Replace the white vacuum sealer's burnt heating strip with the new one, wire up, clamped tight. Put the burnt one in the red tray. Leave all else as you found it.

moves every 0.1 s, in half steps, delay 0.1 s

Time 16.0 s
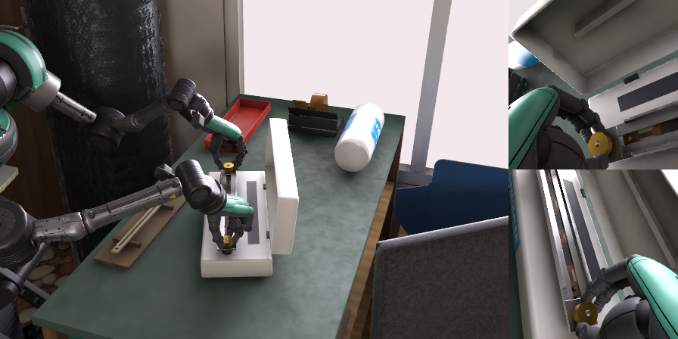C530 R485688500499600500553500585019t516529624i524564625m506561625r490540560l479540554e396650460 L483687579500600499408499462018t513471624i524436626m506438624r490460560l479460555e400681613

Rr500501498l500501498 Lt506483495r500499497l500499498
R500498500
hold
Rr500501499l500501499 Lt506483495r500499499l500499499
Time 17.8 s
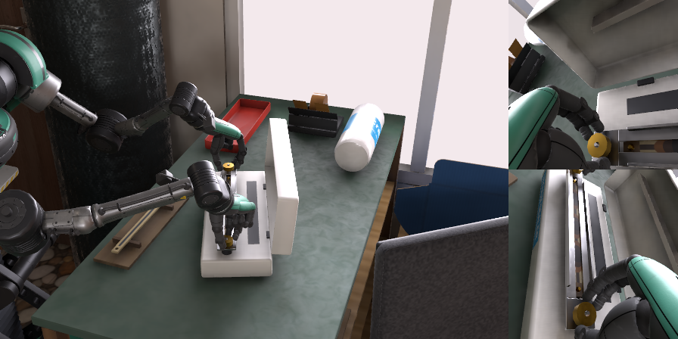C530 R486687500500600499551501586029t516524625i524569626m507567626r491542557l478541552e396650459 L483687579500600500409500459028t514476624i524432626m506433625r490458557l478459552e400681613

R496498502500606500500r500499505 L496498502497608499500r500501506l500500503
R499498503500610500500r500500504l500500503 L499498503497612499500l500500503
R501500502500614500500t500501500r500501503 L501498502497614499500r500499503
R502500499500618500500r500500502l500500502 L503498501497618499500r500500502l500500502
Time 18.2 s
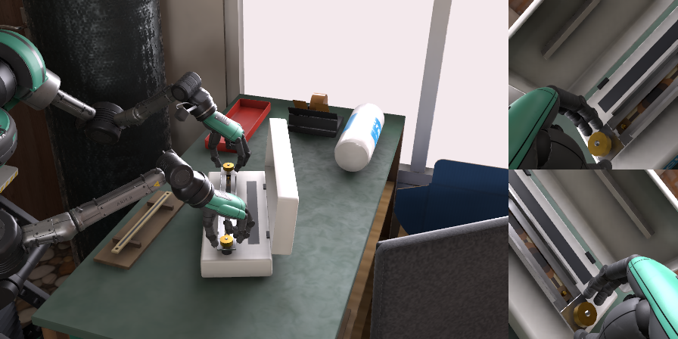C530 R485687500500600499595501530037t515521625i524572626m507572626r490540563l479539557e390653451 L483687579499600501405499531035t514478624i524428626m506428626r490460564l478460556e397680625

R502500499500618500500r500500502 L501498502497618499500
R502498499498618501500l500500502e543490578 L500498500497620499500l501500501
R501498502498618501500 L500498500497618499500
R500498500498618501500 L499498498498616501500l501501501
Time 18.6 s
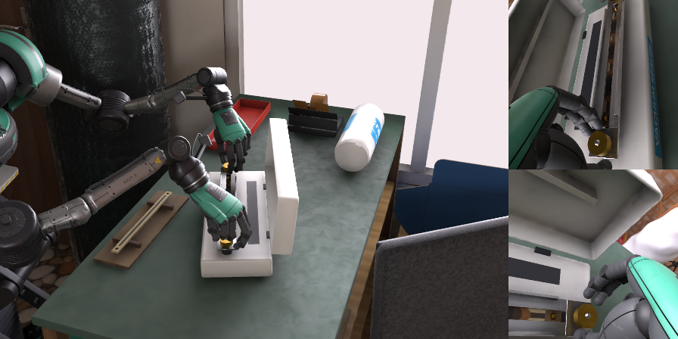C530 R485687500500600501587500451036t515522625i524572626m507572626r490540566l478539559e396653461 L483687579500600501459499591035t515478624i524428626m506428626r490460566l478460558e403671626

R498502501499614503500 L499500498498612501500
R498500501499590503500 L499498498498590501500
R496500502497550503500 L498498501498548501500
hold
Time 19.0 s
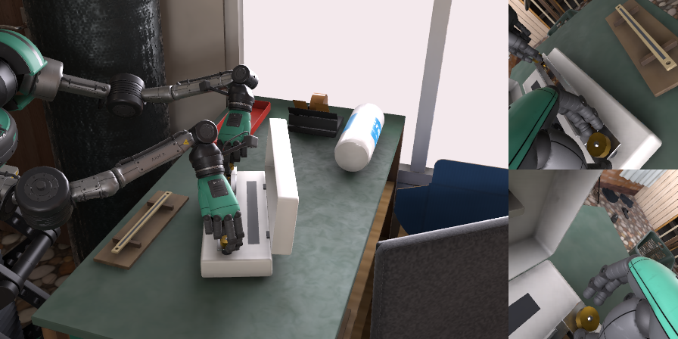C530 R486687500501600501530501404036t515522625i524572626m507572626r490540566l478539560e403649483 L483687579500600500533500594035t515478624i524428626m506428626r490460566l479461559e416655615

hold
hold
hold
hold
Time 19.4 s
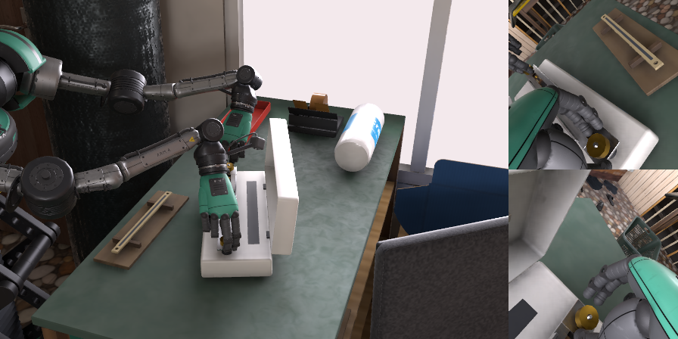C530 R485687500500600500522500403036t515522625i524572626m507572626r490540566l478539560e404647486 L483687579499600500539501592035t515478624i524428626m506428626r490460566l479461559e417653614

R498502501 L502502499
hold
L500500500
hold
